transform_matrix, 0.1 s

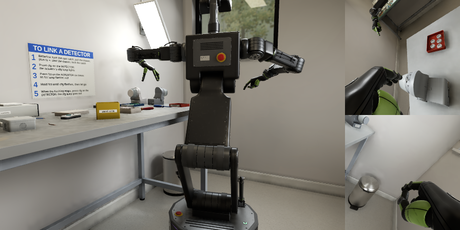R 583 -229 945, 13 25 -96, 44 85 29, 0, tips 33 78 94, 28 110 122, 6 40 64, -10 37 59, -22 37 54. L 406 532 1042, 9 0 -100, -13 99 -1, 96, tips 16 12 123, 21 -105 124, 4 -106 125, -12 -106 122, -28 -104 102. Base. Camera -1361 -161 988, 95 28 -12, 28 -96 -1
right matrix: -0.887 0.442 0.133 0.583 0.461 0.850 0.254 -0.229 0.000 0.287 -0.958 0.945; gripper: 0.000; thumb: 0.033 0.078 0.094; index: 0.028 0.110 0.122; middle: 0.006 0.040 0.064; ring: -0.010 0.037 0.059; little: -0.022 0.037 0.054
left matrix: -0.987 -0.128 0.092 0.406 -0.129 0.992 0.000 0.532 -0.092 -0.012 -0.996 1.042; gripper: 0.096; thumb: 0.016 0.012 0.123; index: 0.021 -0.105 0.124; middle: 0.004 -0.106 0.125; ring: -0.012 -0.106 0.122; little: -0.028 -0.104 0.102
base: 0.000 0.000 0.000

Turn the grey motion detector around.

right matrix: -0.887 0.442 0.133 0.583 0.462 0.850 0.254 -0.229 -0.001 0.287 -0.958 0.945; index: 0.029 0.110 0.122
left matrix: -0.982 0.138 0.129 0.402 0.135 0.990 -0.034 0.524 -0.132 -0.016 -0.991 1.045; thumb: 0.015 0.012 0.123; middle: 0.004 -0.107 0.126
